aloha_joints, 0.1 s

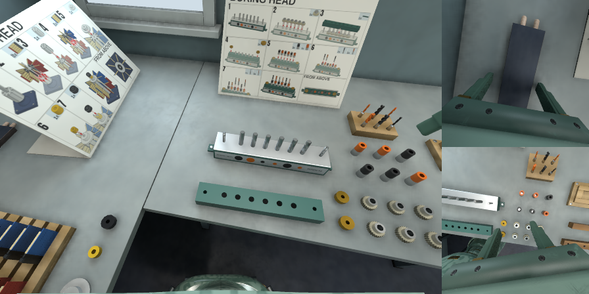R joints 104 84 -64 130 149 -129 83, 385 -361 233, 17 3 -98, 18 -98 0, 60. L joints 41 73 -20 54 109 -92 -13, 465 689 21, 26 -5 -96, -18 -98 0, 90. Torso joints 234. Base. Head 0 55. Camera 184 0 457, 57 0 -82, 0 -100 0
[0.717, 1.271, -0.345, 0.946, 1.910, -1.604, -0.224, 0.82, 1.821, 1.474, -1.115, 2.268, 2.598, -2.256, 1.451, 0.55, 0.234, 0.000, 0.000, 0.000, -0.002, 0.961]

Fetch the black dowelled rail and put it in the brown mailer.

[0.716, 1.271, -0.346, 0.948, 1.908, -1.600, -0.215, 0.46, 1.821, 1.474, -1.115, 2.269, 2.598, -2.256, 1.451, 0.55, 0.234, 0.000, 0.000, 0.000, -0.003, 0.961]
